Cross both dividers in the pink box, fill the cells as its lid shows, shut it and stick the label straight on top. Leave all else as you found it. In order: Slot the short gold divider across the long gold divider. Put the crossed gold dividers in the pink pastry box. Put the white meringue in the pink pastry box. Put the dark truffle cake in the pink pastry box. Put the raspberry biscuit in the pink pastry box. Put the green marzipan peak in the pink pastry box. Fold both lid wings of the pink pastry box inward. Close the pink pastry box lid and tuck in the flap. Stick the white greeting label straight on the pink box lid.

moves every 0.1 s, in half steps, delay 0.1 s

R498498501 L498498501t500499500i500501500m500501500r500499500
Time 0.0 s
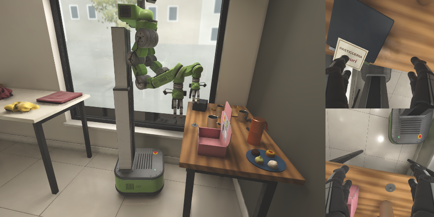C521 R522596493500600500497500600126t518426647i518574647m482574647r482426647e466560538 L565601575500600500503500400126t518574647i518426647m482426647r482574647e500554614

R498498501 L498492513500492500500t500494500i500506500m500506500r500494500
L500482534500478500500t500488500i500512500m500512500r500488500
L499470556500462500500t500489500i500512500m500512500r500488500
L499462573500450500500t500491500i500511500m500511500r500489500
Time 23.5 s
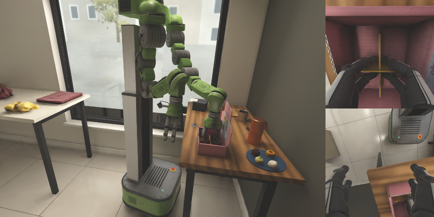C521 R514596427500600500536500593126t518426647i518574647m482574647r482426647e480560490 L565619442500600500598500479012t518514647i518486647m482486647r482514647e541541514

hold
hold
L499492503
L499482503
L499468503
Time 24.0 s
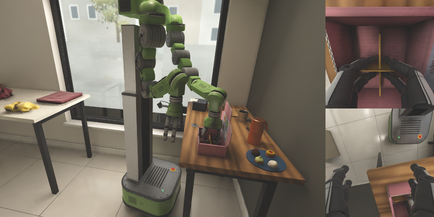C521 R514596427500600500536500593126t518426647i518574647m482574647r482426647e480560490 L565618442500600500598500479013t518515646i518485646m482485647r482515647e541541514

L499452503
L494438506
L483432517
L475438524
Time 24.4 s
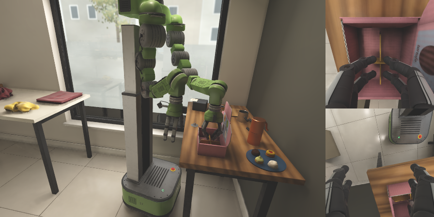C521 R514596427500600501536500593126t518426647i518574647m482574647r482426647e480560490 L564608443500600499598500479013t518515646i518485646m482485647r482515647e540543516

L474450527
L482466519
L491484510
hold
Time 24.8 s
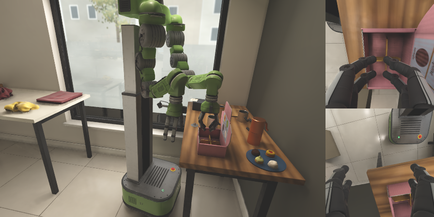C521 R514596427500600500536500593126t518426647i518574647m482574647r482426647e480560490 L560599447500600499598500479013t518515646i518485646m482485647r482515647e537546520

L499500503
hold
Rt500505500i500495500m500495500r500505500 L497494520t500505500i500495500m500495500r500505500
Rt500511500i500489500m500489500r500511500 L490486548
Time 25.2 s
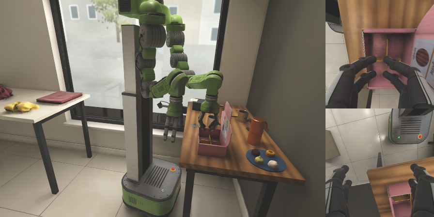C521 R514596427500600501536500593126t518426647i518574647m482574647r482426647e480560490 L560599447500600500598500479013t518515646i518485646m482485647r482515647e537546520

Rt500512500i500489500m500489500r500511500 L487480581
Rt500510499i500489499m500489499r500511499 L485476610
Rt500507500i500489500m500489500r500511500 L488474626
Rt500505500i500489500m500489500r500511500 L492476631
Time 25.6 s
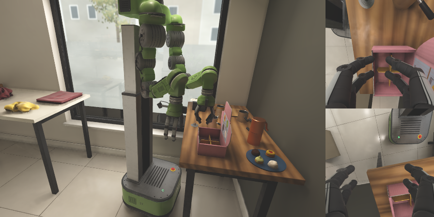C521 R514596427500600501536499593103t518440647i518559647m482559647r482441647e480560490 L558595465500600499598500479023t518520646i518480646m482480647r482520647e534554533

Rt500505500i500488500m500488500r500512500 L501480632
Rt500506500i500489500m500489500r500511500 L508484633
Rt500507500i500489500m500489500r500511500 L512488634
Rt500508500i500488500m500488500r500512500 L514496633
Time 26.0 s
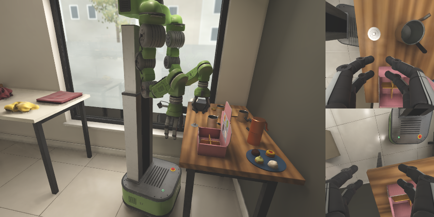C521 R514596427500600501536499593083t518447647i518546647m482546647r482454647e480560490 L559591491500600498598500479023t518520646i518480646m482480647r482520647e529557554

Rt500509500i500488500m500488500r500512500 L517506630
Rt500509500i500488500m500488500r500512500 L523514628
Rt500509500i500490500m500490500r500510500 L523516611
Rt500510500i500495500m500495500r500505500 L521516588
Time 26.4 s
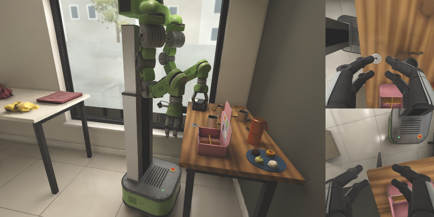C521 R514596427500600500536500593059t518458647i518532647m482532647r482468647e480560490 L563592517500600498598500479023t518520646i518480646m482480647r482520647e521557574

Rt500512500i500496500m500496500r500504500 L514512557
Rt500505500 L505506526
Rt500507498i500485496m500485496r500515496
Rt500502500i500499500m500499500r500501500
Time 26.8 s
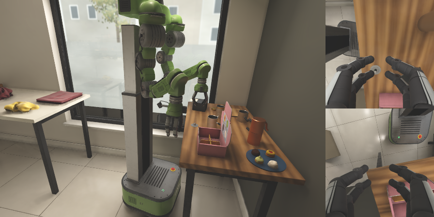C521 R514596427500600500536500593043t518469647i518527647m482527647r482473647e480560490 L565594527499600499598500479023t518520646i518480646m482480647r482520647e516557580

Rt500505499i500495499m500495499r500505499 L501500502
Rt500502501i500506502m500506502r500494502 L501500502 B500498500
Ri500504501m500504501r500496501 B500492500
B501483500
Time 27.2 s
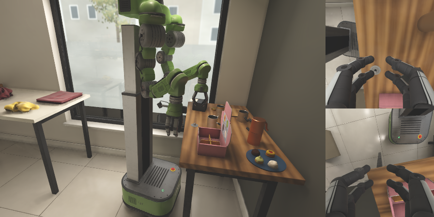C521 R514596427500600500536500593035t518473646i518524646m482524646r482476646e480560490 L565594527500600500598500479023t518520646i518480646m482480647r482520647e516557579

B501473500
B501464499
B501455499
B501449500
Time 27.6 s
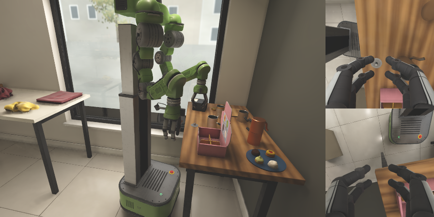C521 R510595416500600500536500593037t518473647i518526647m482526647r482474647e477560481 L562594516499600499598500478023t518520646i518480646m482480647r482520647e513557570

B501443500
B501440499
B502436499
B502435500
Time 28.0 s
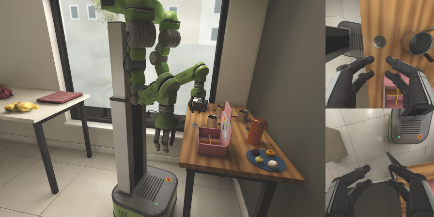C521 R501596393500600500537500593037t518473647i518526647m482526647r482474647e469560459 L553594493500600500598500478023t518520646i518480646m482480647r482520647e505557549

B502434500
B501435499
B501437499
B501442500
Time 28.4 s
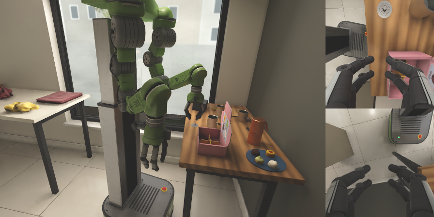C521 R493596370500600500537500593037t518473647i518526647m482526647r482474647e460560434 L545594470500600500598500478023t518520646i518480646m482480647r482520647e496557523

B501447500
B501454499
B501461499
B501469500
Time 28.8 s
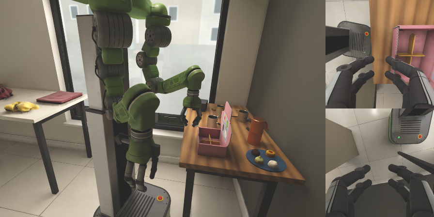C521 R484596347500600501537499593037t518473647i518526647m482526647r482474647e452560413 L536594447500600500598500478023t518520646i518480646m482480647r482520647e488557502

B501478500
B500488500
B500495501
B500497506
